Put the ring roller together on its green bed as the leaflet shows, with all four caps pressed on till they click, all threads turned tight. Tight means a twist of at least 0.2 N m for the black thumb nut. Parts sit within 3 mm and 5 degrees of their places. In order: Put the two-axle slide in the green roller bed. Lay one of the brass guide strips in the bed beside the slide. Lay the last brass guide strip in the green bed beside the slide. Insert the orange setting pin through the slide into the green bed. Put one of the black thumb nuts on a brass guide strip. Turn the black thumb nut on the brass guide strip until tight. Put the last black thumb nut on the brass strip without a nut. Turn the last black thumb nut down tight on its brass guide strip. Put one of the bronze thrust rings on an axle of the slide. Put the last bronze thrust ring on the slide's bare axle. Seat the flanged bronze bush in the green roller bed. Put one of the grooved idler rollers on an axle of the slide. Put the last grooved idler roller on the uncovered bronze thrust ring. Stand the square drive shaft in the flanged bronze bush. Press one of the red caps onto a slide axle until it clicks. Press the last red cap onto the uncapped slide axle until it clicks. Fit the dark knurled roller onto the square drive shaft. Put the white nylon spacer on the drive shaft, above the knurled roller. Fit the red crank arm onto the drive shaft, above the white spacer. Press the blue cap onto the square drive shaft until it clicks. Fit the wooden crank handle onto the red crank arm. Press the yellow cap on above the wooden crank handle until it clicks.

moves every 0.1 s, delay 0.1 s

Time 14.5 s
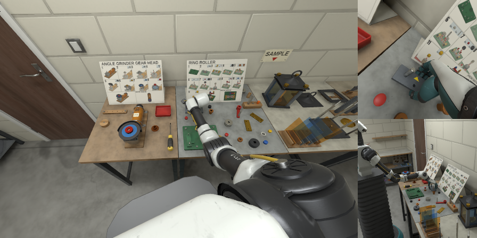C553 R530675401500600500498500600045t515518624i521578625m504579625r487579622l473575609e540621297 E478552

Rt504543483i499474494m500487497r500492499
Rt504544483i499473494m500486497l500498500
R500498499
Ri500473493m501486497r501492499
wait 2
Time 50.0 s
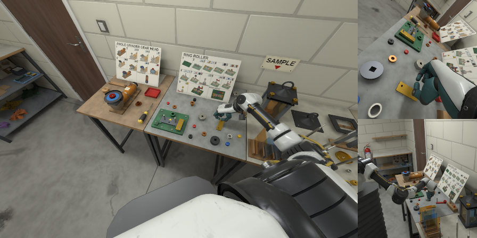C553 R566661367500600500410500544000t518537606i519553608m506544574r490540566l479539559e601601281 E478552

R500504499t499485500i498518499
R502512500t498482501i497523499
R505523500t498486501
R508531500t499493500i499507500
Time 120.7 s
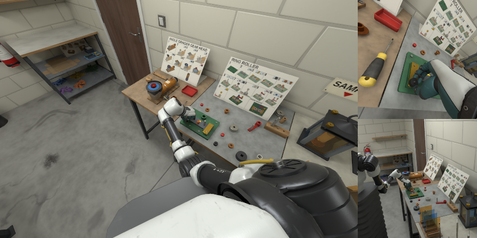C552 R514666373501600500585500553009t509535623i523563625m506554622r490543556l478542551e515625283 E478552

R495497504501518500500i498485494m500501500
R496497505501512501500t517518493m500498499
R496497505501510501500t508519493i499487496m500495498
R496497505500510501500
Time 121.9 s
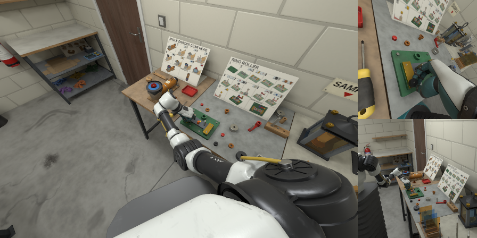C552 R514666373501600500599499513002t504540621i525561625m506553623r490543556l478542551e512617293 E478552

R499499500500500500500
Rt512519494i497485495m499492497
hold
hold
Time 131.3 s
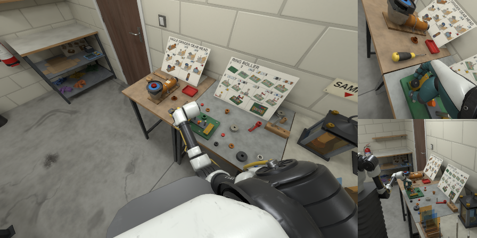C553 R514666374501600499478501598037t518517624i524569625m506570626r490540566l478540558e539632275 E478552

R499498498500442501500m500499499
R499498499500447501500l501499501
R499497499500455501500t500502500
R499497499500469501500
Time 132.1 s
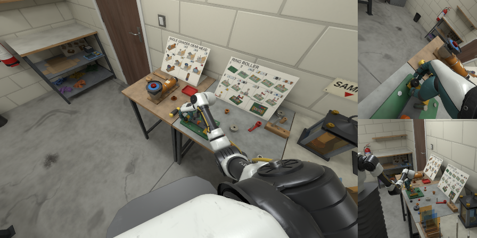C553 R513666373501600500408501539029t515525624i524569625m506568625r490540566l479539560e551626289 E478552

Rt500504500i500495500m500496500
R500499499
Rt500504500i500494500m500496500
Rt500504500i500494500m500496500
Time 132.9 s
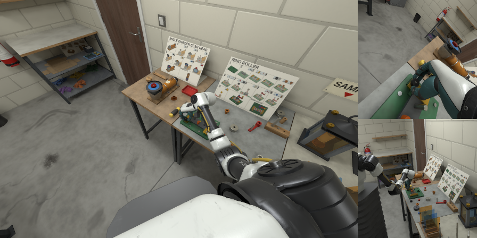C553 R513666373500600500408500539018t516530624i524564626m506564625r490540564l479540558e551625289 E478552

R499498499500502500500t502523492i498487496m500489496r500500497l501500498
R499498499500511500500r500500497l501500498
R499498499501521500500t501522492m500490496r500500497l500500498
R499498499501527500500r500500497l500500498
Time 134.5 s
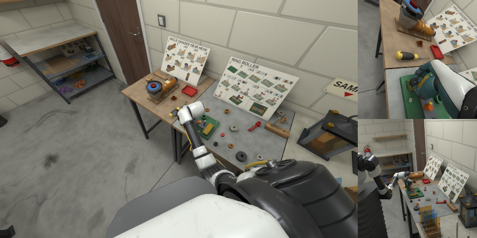C553 R514666373500600501484499599013t509533623i524564625m506558623r490543556l478542551e535633273 E478552

R496498498499510500500
R496498498499510500500
R496498498500510500500t517521492
R495498498500510501500
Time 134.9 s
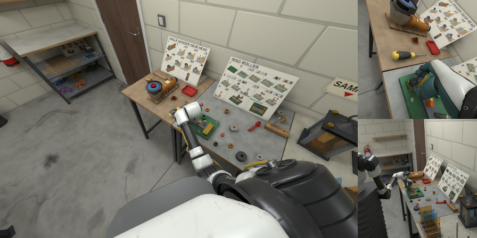C553 R514666373501600500498500600012t509534623i524563625m506558623r490543556l478542551e532633272 E478552

R495498498500511501500
R495498498500517501500
R494498498500524501500i497483494m500498499
R493498499500528500500m500501501
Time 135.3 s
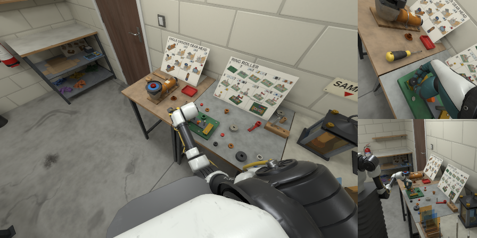C553 R514666373500600500518499598009t509536622i523563625m506555622r490543556l478542551e527632272 E478552

R493497500500529500500t508519493i499485495m500496499
R493498500500529501500
R494498501500528501500
R495498501500524501500
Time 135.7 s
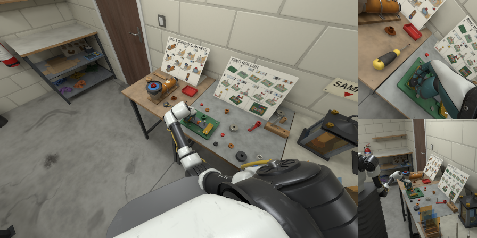C553 R514666373500600501555499584006t505538621i525562625m506556623r490543556l478542551e521630275 E478552

R495497500500518500500t514517494m499494497
R495497500499511500500t512518494i497485496m499494498
hold
hold
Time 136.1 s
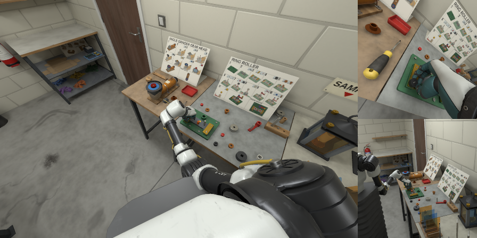C553 R514666373501600500569499572003t504540621i526561626m505553622r490543556l478542551e518628278 E478552

R494498501500499501500
hold
hold
R499499500500500500500
hold
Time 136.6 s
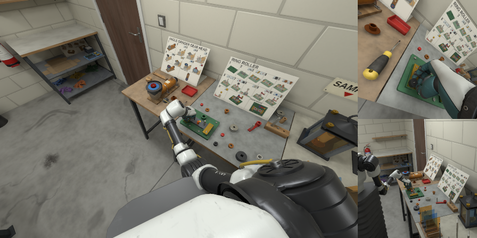C553 R514666373501600501569499573002t504540621i526561626m505553622r490543556l478542551e518628278 E478552

Rt512518494i496484495m500495498
hold
R500499500500500500500
hold
R499499499t512520493i496484494m500495498
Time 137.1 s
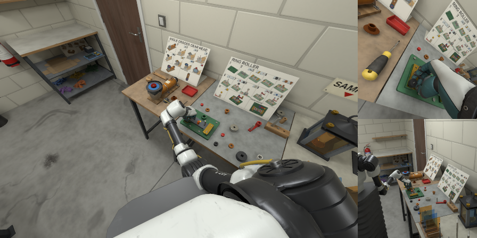C553 R515666373502600502569498572001t505539622i526559626m505551622r490543556l478542551e519628277 E478552

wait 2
R499499500500500500500
hold
Rm500496498
Rt511519492m500497498
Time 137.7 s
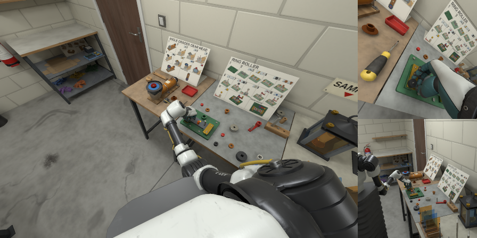C553 R516666373502600502570497572000t506540622i526559626m506551622r490543556l478542551e519628277 E478552

R498499500498492501500t511518493i495486495
R495498501497475502500t510507498i496493497m500504501r500499502l501499502
R492498501498460501500t510492502i498504499m501514503r500498506l501499503
R492499500499450501500t509485502i499508499m501518503r500498509l500498505
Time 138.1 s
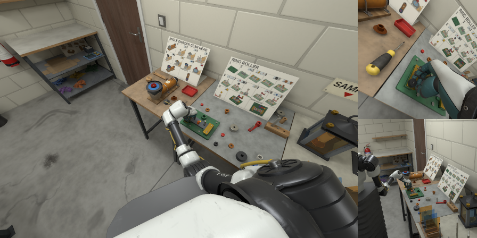C553 R515666373501600500547500588008t506536622i524562626m506557624r490542558l479541553e523630275 E478552

R493499500500445501500t510486502i499507499l500499503
R496498500500443500500t508491501i499506499m500506501r500499504
R499498500500442500500t502498501i500502500m500501500l500500502
R500498499500442501500t499501500r500500501
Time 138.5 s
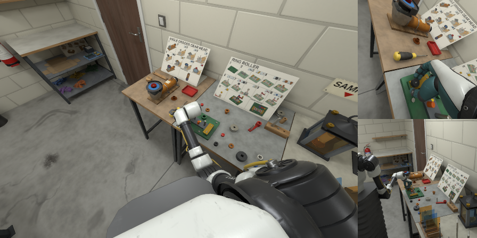C553 R514666374501600500463501593032t517523625i524570625m507570625r490540566l478540557e537632275 E478552

R501499499500442501500i500499500m500499500
R500498499500442501500i500499500l501500502
R499498499500441501500
R499497499499446501500t500501500
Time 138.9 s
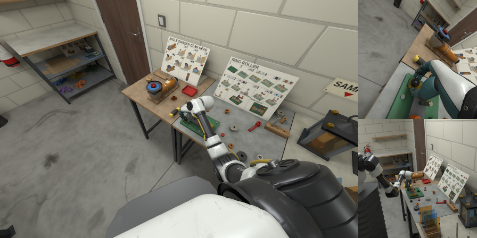C553 R513666373501600500412501548030t515524624i524569625m507569625r490540566l479540559e550627287 E478552

R499497499499456501500
R499497499500472501500
R500497498500487501500
hold
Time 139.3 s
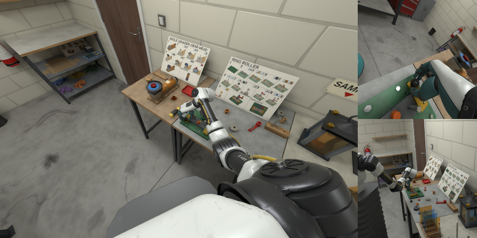C553 R513666373500600500400500507029t515525624i524569625m507569625r490540566l479540559e549621296 E478552

hold
hold
Rt500505500i500495500m500494500
hold
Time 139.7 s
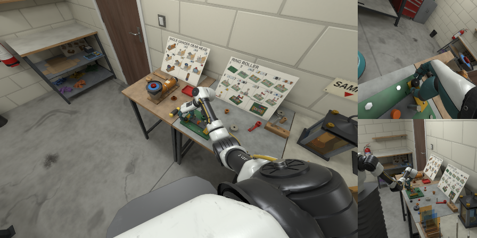C553 R513666373500600500400500506026t515526624i524568625m507567626r490540566l479540559e549621297 E478552

Rt500505500i500495500m500494500
Rt500501500i500495500m500500499
Ri500499500m500498499
Rt500510497i499496498m499493497r500500498l500500499
Rt501517495i499493498m499490497r500500497l500500497
Rt501517495i499492498r500500497
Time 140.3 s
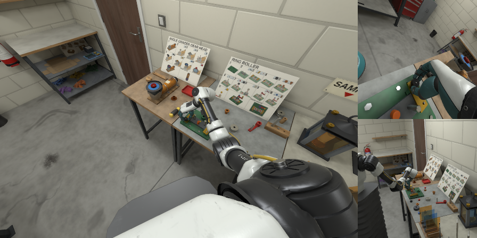C553 R513666373500600500400500506018t515530624i524563625m506563625r490540564l479540557e549621297 E478552

R499498499500502500500i499492498m500491497r500500497l501500498
R499498499500512500500r500500497l501501498
R499499499500522500500r500500497l501501498
R500498499500528500500r500500497l500500498
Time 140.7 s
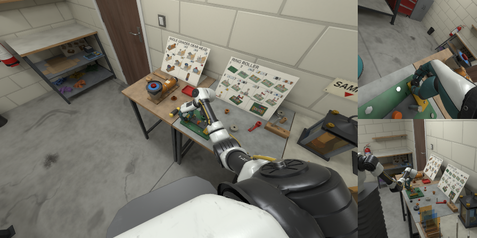C553 R513666373500600500402500521018t514530624i524562625m506563626r490540561l479540555e551623293 E478552

R500498499501529500500t504518494m499490496r500500497l500500498
R500499500501529500500t506520494i498492497m499488495l500500498
R500498500501529499500t509522493i498491497m499486494r500501498l500501498
R500498500500529499500t511523492i497490497
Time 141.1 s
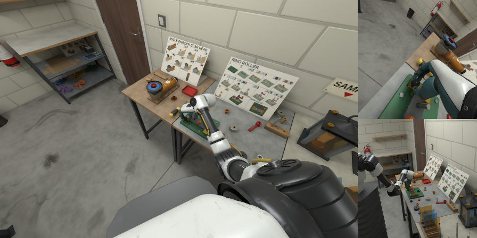C553 R513666373500600500418500557016t510532624i525562625m506563626r490540558l479541552e550628285 E478552

R499498499500528500500i497488496r500501499l500501499
R499498499500522500500t512522492r499501499
R499498499500515500500
R500498499500511499500t513523492r500501499
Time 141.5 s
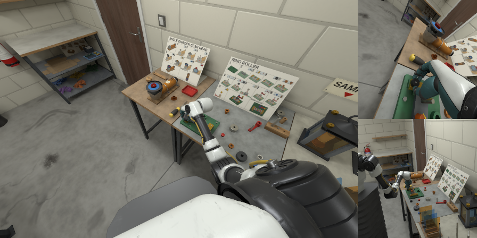C553 R513666373499600500440500580016t510532624i525562625m506563625r490542557l478542551e546631279 E478552

R500498499500510499500
R499498499500511499500
R499498499501511500500t515523492r500501499
R499498499501511500500
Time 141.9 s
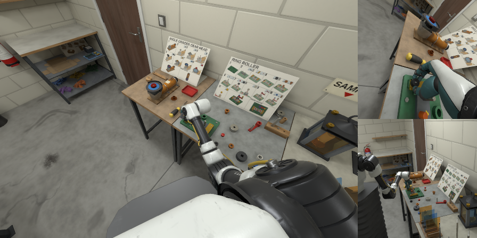C553 R514666373500600500452500588015t511531624i525563625m506561625r490543556l478542551e543632277 E478552

R499499498500510500500t515523491i496487495m500490495
R498499498500510500500
R498499498500510500500
R498498498500510500500
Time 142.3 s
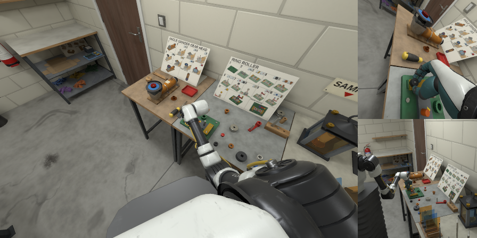C553 R514666374500600501463499593015t511531624i524563625m506560624r490543556l478542551e540632275 E478552

R498498498499511500500t516523491m499492497
R498499498499511500500
R496499498500510500500i498484494m500494498
R495498497500510500500m500498499
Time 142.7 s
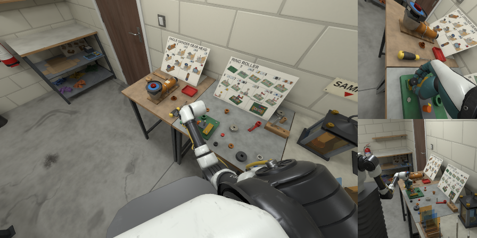C553 R514666374501600500476500597013t513533623i523564625m505556623r490543556l478542551e537633274 E478552

R494498497500510501500
R494498498500510501500
R494498498500512501500i496483494
R495498498499518501500
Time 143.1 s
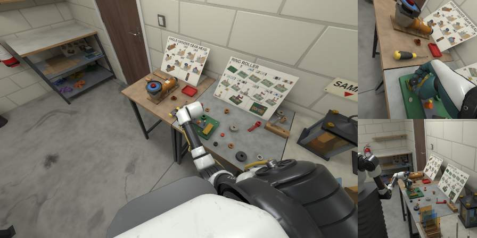C553 R514666373501600501490499599012t511533623i524564625m505557623r490543556l478542551e533633273 E478552

R495498498499523501500
R494498499500520500500
R493498499500514500500t516519493i498484494m500496498
R493498499500511501500
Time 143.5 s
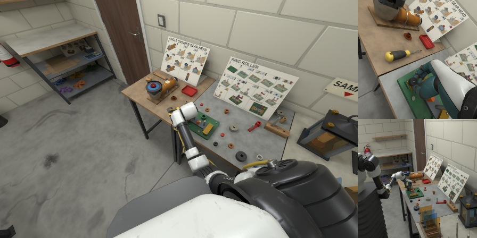C553 R514666373501600500515500599009t510535622i522564625m505554622r490543556l478542551e528632272 E478552

R493498499500510501500
R493498500500510501500
R493498500500510501500
R493498500500512501500
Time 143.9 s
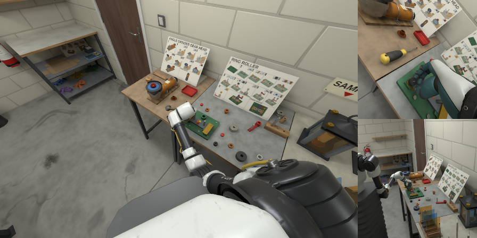C553 R514666373501600500528500596008t510535622i522563625m505552621r490543556l478542551e525632273 E478552

R493498500500513501500
R493498501500509501500
R493498501
hold
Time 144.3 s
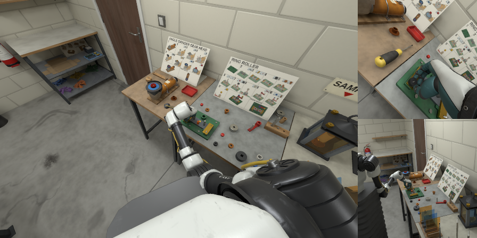C552 R515666373501600500540499592007t510535622i522563625m505552621r490543556l478542551e523631274 E478552

hold
R498499500500500500500
hold
hold
Rt514517493
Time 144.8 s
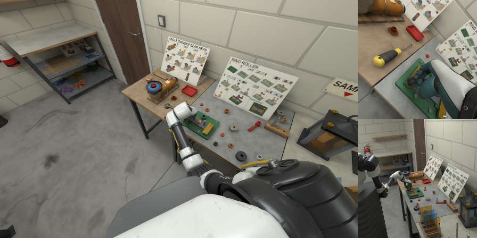C552 R516666373502600500540499592006t513536623i522562625m505552621r490543556l478542551e524631273 E478552

hold
R494499502500491502500t509510497i500491497
R491498502499471502500t501502500i500499500
R490498503499453502500t500498500i500502500m500502500
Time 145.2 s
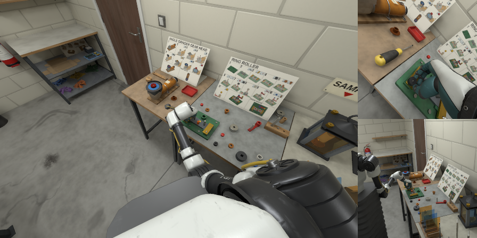C552 R515666373501600500526500597008t512535623i522564625m505552621r490543556l478542551e527632273 E478552

R490498502499443501500t501497500i500503500m500504501
R493499500500441501500t503493500i500504500m500511502r500499501l500499501
R493498499500440502500t504492501i501505500m501516504r500499502l500500503
R493498499500440502500i502505500m501521506r500498506l500499503
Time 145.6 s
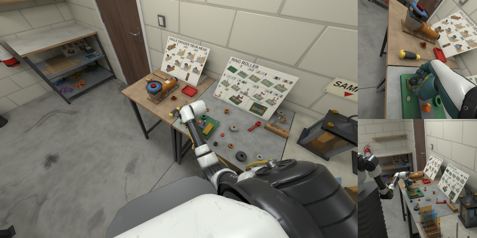C553 R514666374502600500451501587020t514528623i522571625m505555619r490542557l478541552e542632277 E478552

R492498499499440502500t501497501i502504500m502522507r500499504l501497504
R496499499500440501500i501499500l501498504
R499498500500440501500i500496500m500499500r500500502l501499503
R501497499500443501500m500494499
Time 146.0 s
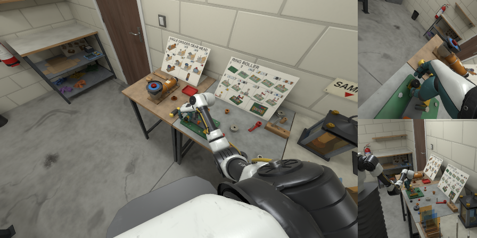C553 R513666373501600500403501524034t515524624i524571625m507575626r490541562l479539557e550623293 E478552

R500497499499452501500i500497500r500500502l500500502
R499497499499464501500i500499500m500497500r500500502
R499497498500480501500
R499497498500492501500r500500502l500500501
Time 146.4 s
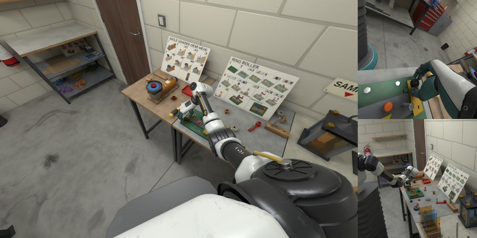C553 R513666373500600500404500472029t515524624i524569625m507569625r490541564l479539559e544614305 E478552

R500498497
hold
Rt500501500i500499500m500498500
Rt500505500i500495500m500494500
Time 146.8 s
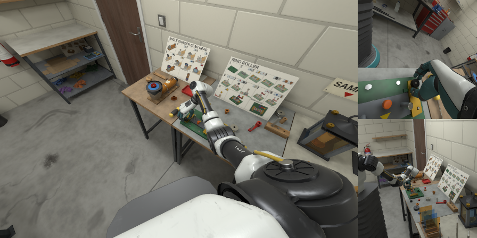C553 R513666373500600500404499471029t515525624i524569625m506568626r490541565l479539560e543614305 E478552

hold
R499498499t500505500i500495500m500494500
Rt501500500i500495500m500494500
Ri500495500m500499500
Rt500508498i499498499m500496498
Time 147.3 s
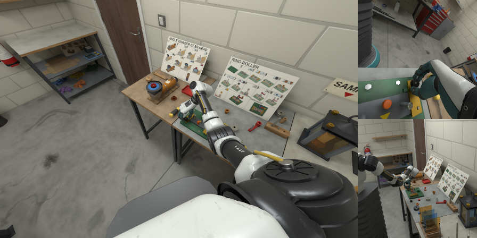C553 R513666373499600500404499471021t515526625i524562626m507562626r490541565l479539560e543614305 E478552

Rt501519495i499495498m499493496r500500498l501501498
Rt502524492i498492496m499490495r500500497
R500498499500507500500t502519494i499493497m499492496l501500497
R500498499500517499500t502517495i499493498r500500497l500500497
R499498499500525499500t502518495i499492498m500490496
